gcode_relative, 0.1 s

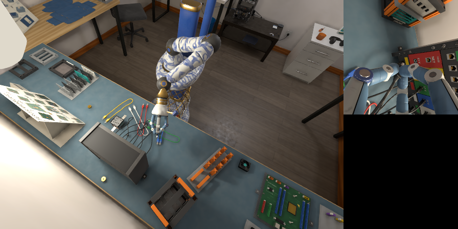R 642 193 191, 74 26 -61, 58 -71 40, 4, tips 0 -11 146, 5 3 143, -10 9 147. Base. Camera 951 372 953, -49 -18 -85, -44 89 7

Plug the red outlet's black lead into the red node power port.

G91 G1 X13.4 Y-3.0 Z-7.5 A0.1 B-0.4 C-4.3 S0.0
M100 (thumb) 0.0 -1.2 0.6
